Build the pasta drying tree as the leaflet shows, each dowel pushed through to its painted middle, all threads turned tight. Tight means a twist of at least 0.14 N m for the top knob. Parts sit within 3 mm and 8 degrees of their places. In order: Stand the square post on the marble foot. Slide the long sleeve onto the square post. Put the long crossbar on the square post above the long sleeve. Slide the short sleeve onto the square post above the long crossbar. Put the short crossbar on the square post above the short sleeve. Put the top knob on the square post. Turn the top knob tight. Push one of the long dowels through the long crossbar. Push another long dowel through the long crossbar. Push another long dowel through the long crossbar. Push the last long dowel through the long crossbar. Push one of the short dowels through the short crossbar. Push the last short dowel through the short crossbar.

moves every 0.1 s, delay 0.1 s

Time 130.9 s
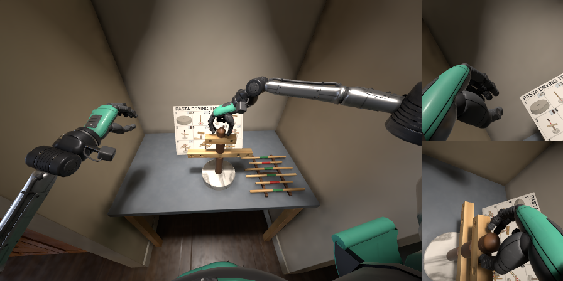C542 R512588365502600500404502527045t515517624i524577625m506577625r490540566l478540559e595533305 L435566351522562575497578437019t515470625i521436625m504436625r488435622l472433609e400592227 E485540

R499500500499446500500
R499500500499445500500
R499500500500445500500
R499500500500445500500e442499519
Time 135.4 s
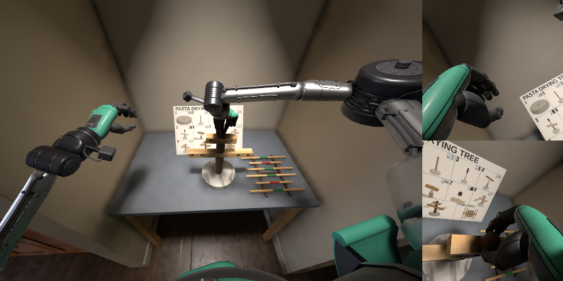C542 R513589365501600501564498577026t515526624i524567625m506568625r490543556l478542551e572527316 L435566351522562575497578437019t515470625i521436625m504436625r488435622l472433609e401592227 E485540

R501500499500536499500t501508498i499496499m500496499
Rt500499500i500501500m500501500
R501500499500503500500t500499500
Rt500499500i500502500m500502500
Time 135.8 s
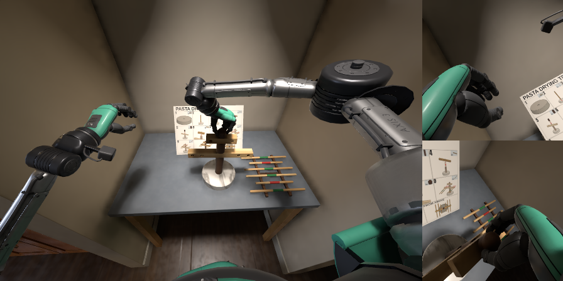C542 R513589365502600501589498545029t515524624i524569625m506570626r490543556l478542551e565528317 L435566351522562575497578437019t515470625i521436625m504436625r488435622l472433609e401592227 E485540

R500500500500500500500t500498500i500502500m500502500
Rt500495500i500505500m500505500r500499501l500500501
Rt500492500i500507500m500506500r500498504l500499504
Rt500494500i500505500r500499503l500499503
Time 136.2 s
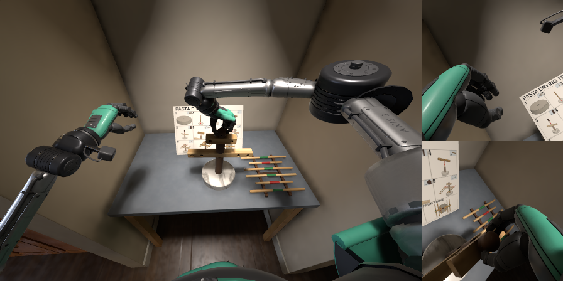C542 R513589365502600501590498545037t514521625i524573625m506573626r490542556l478542552e564528317 L435566351522562575497578437019t515470625i521436625m504436625r488435622l472433609e400592227 E485540

Rr500499506l501498505
Rt501500500r500499505l500500503
Rr500500504l500500503
R500499500500498500500r500500502l500500502
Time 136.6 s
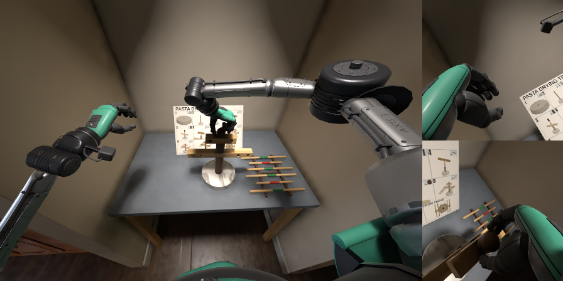C542 R512589365502600501589498545045t515517625i524576625m506577626r490541563l478540557e564528317 L435566351522562575497578437019t515470625i521436625m504436625r488435622l472433609e400592227 E485540

R500499500500481500500r500500502e514494498
R500499500499461500500
R501499499499449500500l501500501e542491488
R502500499499446500500
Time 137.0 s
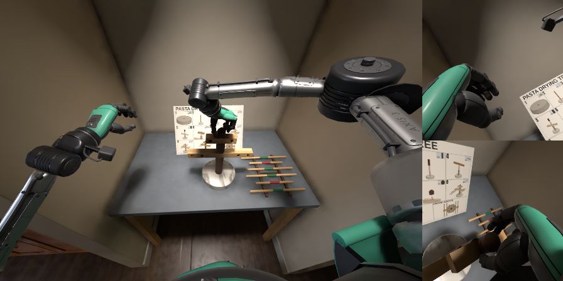C542 R512589365502600501569498572044t515517625i524576625m506577626r490541565l478540559e574525315 L435566351522562575497578437019t515470625i521436625m504436625r488435622l472433609e401592227 E485540

R501500499499446500500l501499501e547496481
R500499500499446500500
R500499500500445500500
R500499500500446500500e536507479
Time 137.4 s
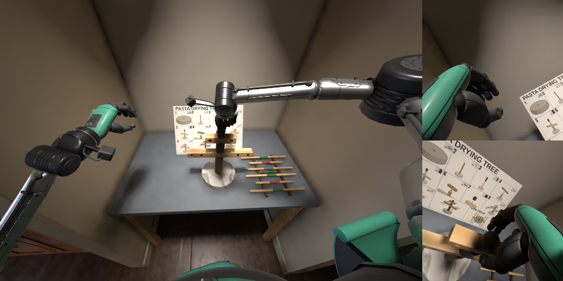C542 R512589365502600500502500600044t515517625i524576625m506577626r490541566l479539560e591525307 L435566351522562575497578437019t515470625i521436625m504436625r488435622l472433609e400592227 E485540

R501499500500449501500
R500498501499452501500
R501500501499455501500
R500499502499456501500
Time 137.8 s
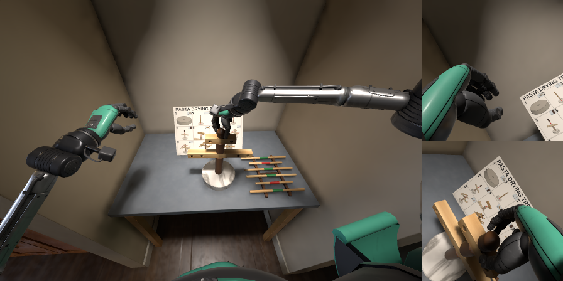C541 R512589365503600501437501577044t515517625i524576625m506577626r490541566l479539560e599528303 L435566352522562575497578437019t515470625i521436625m504436625r488435622l472433609e400592227 E485540

R500499502499456501500
R500500501499453500500
R500500500499450500500
R499500500499448500500
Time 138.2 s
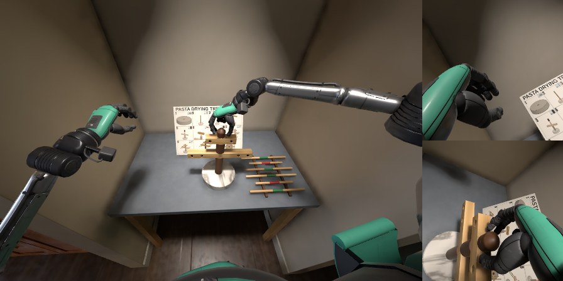C541 R513589365502600501403502525044t515517625i524576625m506577626r490541566l479539560e595533306 L435566352522562575497578437019t515470625i521436625m504436625r488435622l472433609e400592227 E485540

R499500500500446500500
R499500500500445500500
R499500500499445499500
R499500500499445499500e440498519
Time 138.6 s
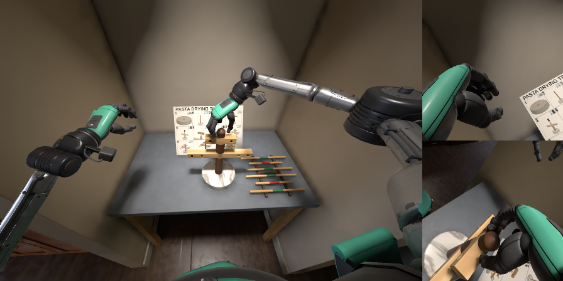C541 R512589365501600501412502453044t515517625i524576625m506577626r490541566l479539560e578538314 L435566352522562575497578437019t515470625i521436625m504436625r488435622l472433609e400592226 E485540

R500500500500448499500
R500498500500464499500
hold
R502500500
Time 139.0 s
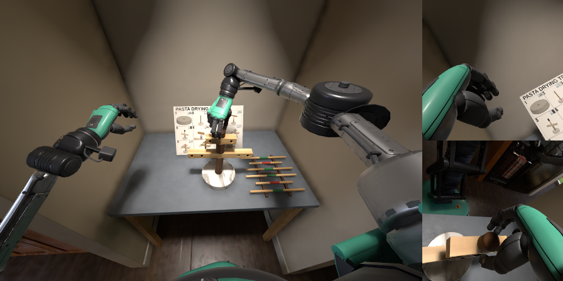C541 R512589365501600501453501412044t515517625i524576625m506577626r490541566l479539560e562537318 L435566351522562575497578437019t515470625i521436625m504436625r488435622l472433609e401592226 E485540

hold
hold
hold
R498500500
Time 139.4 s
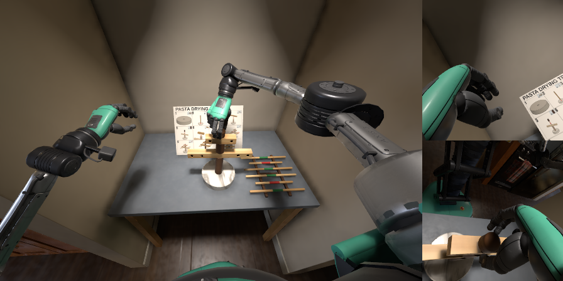C541 R512589365501600501453501412044t515517625i524576625m506577626r490541566l479539560e561537318 L435566352522562575497578437019t515470625i521436625m504436625r488435622l472433609e400592227 E485540

R497500500500499500500t500503500i500497500m500496500
R497500500t500505500i500495500m500494500
R499500500t500505500i500495500m500494500
Rt500505500i500495500m500494500
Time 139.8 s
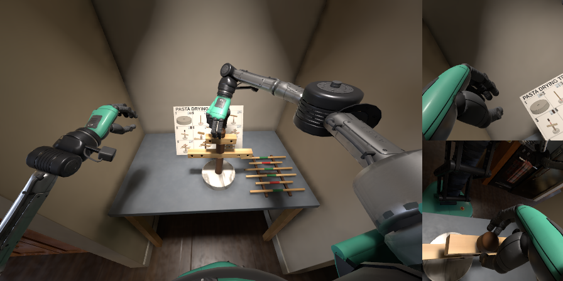C541 R512589365501600501454501411037t515520625i524573625m506572626r490541566l479539560e560537318 L435566352522562575497578437019t515470625i521436625m504436625r488435622l472433609e400592227 E485540

Rt500504500i500495500m500494500
Rt500505500i500495500m500494500
Rt499500500i500499500m500494500
Rt500505499i499497499m500497499
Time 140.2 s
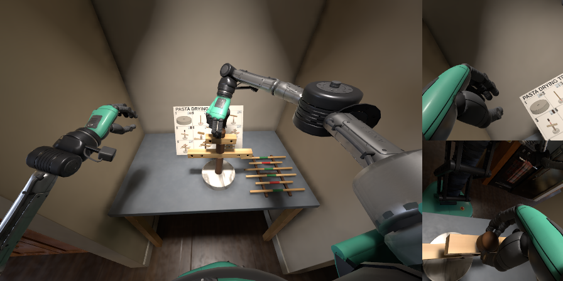C541 R512589365501600501454501411029t515523625i524568626m506566626r490541566l479539560e560537318 L435566352522562575497578437019t515470625i521436625m504436625r488435622l472433609e400592227 E485540

Rt501516496i499493498m500494497r500500498l500501498
Rt502521494i499491498m500492496r500500497l500500497
R500500500500504500500
R500500500500521500500i498490498m499491497r500500497l501500497e524497497
R500500500501540500500m499491496r500500497
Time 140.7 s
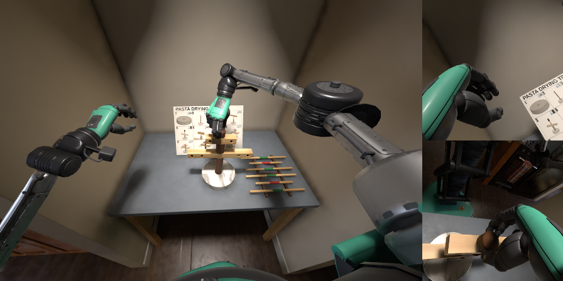C541 R512589365502600501451501413026t515525624i524568625m507565626r490541563l479539557e563537318 L435566351522562575497578437019t515470625i521436625m504436625r488435622l472433609e401592227 E485540

R502499500501552500500t502520495i498489497m499490496l501501498
R502499499501555501500t502522494i499488497m500490496r500500497l500500498e561497479
R501499499501555501500t503525492i498487496m500489495l500500498
R499499499501555501500t503526492i498487496m500488495r499501497l500500498
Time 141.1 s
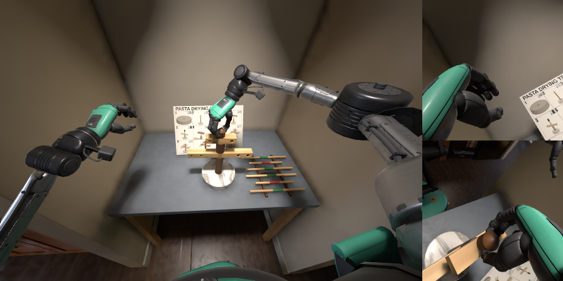C541 R512590365503600501406503465026t514525624i524567625m506565625r491541559l479540554e585535311 L435566351522562575497578437019t515470625i521436625m504436625r488435622l472433609e400592226 E485540

R499499499501553501500l500501498e538489478
R499499499502551501500
R500499499502548501500
R499499499501545501500t504527491r500501499l500501499
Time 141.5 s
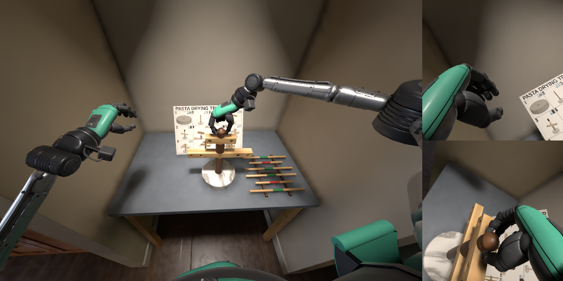C542 R512589365503600501407503535026t514525624i524567625m506564625r490541557l479540552e597529304 L435565351522562575497578437019t515470625i521436625m504436625r488435622l472433609e400592227 E485540

R499499500501544501500
R499499499501545501500
R499499500501546500500
R499499500501549500500
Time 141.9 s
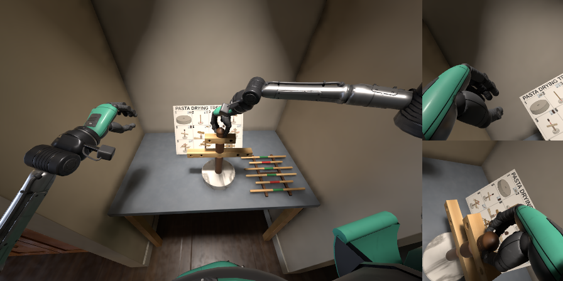C542 R512589365502600500444500583025t514525624i524567625m506565625r490542556l478541551e597526303 L435565351522562575497578437019t515470625i521436625m504436625r488435622l472433609e400592227 E485540

R499500501501552500500t505526492r500501499
R499500500501554500500
R500500501501555499500
R500500500501556499500e454498521
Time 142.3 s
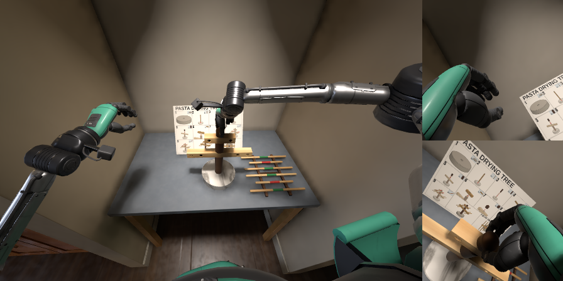C542 R512589365501600501512499599025t515525624i524567625m506565625r490543556l478541551e585526311 L435565351522562575497578437019t515470625i521436625m504436625r488435622l472433609e400592227 E485540

R499500500501556499500e450495518
R499499500500555499500
R500500500500553499500t503521494i498489497m500490496e453502512
R500499499500536499500t501508498i499496499m500496499
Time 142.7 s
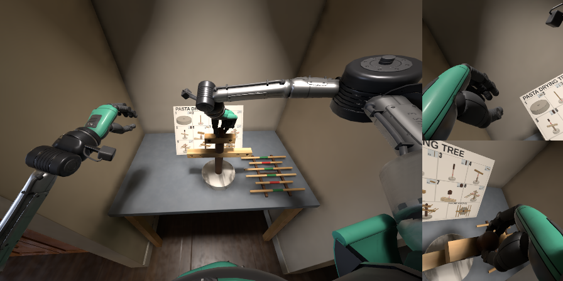C542 R512589365501600501577499564026t515525624i524567625m506565625r490543556l478541551e567526317 L435566351522562575497578437019t515470625i521436625m504436625r488435622l472433609e400592227 E485540

R500499499500516499500t500499500i500501500m500501500
Rt500499500i500501500m500501500
Rt500499500i500502500m500502500
Rt500498500i500502500m500502500
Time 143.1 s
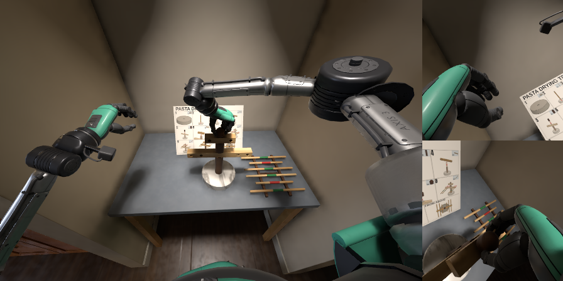C542 R512589365502600501589498545030t514523624i524569626m506567626r490543556l478541551e563526317 L435566351522562575497578437019t515470625i521436625m504436625r488435622l472433609e400592227 E485540

Rt500496500i500505500m500506500r500500501l500500501
Rt501493500i500507500m500509499r500498504l500499503
Rt501495500i500505500r500497505l501497504
Rm500504500r500498506l501498505
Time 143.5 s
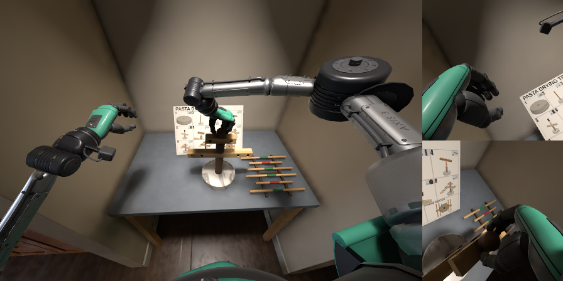C542 R512589365502600501589498545042t515518624i524576626m506574625r490541558l478541553e563526317 L435566351522562575497578437019t515470625i521436625m504436625r488435622l472433609e400592227 E485540

Rl500499503
Rl500500502
R500500500500498500500r500500502l500500502
R500500500500482500500r500500502
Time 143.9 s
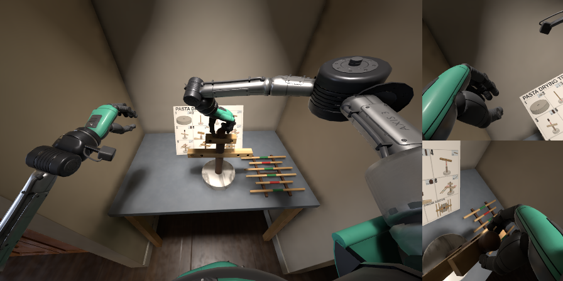C541 R512589365502600501589498545045t515516624i524577626m506577625r490540563l478539557e563526317 L435566351522562575497578437019t515470625i521436625m504436625r488435622l472433609e400592227 E485540

R500500500499462500500r500500502l501500502e529490493
R501499499499449500500r500500502
R501499499499446500500
R501499499499445500500e547498482
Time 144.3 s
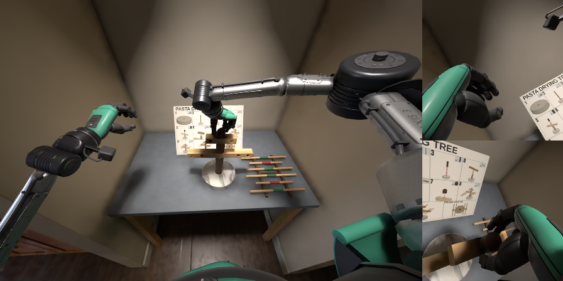C541 R512589365502600501555498584045t515516624i524577626m506577625r490540566l479539559e578524314 L435566351522562575497578437019t515470625i521436625m504436625r488435622l472433609e401592227 E485540

R500500500499445500500
R500499500499445500500
R500499500499446501500
R500499500500449501500e527506483
